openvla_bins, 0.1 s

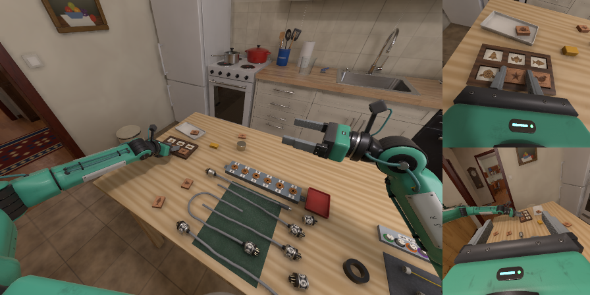R 197 -46 436, -83 -31 47, 56 -47 68, 110. L -251 -6 840, 38 -7 92, 89 30 -35, 44. Camera 572, 0 -76 -65

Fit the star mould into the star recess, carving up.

128 128 128 128 128 128 255 128 128 128 128 129 127 136
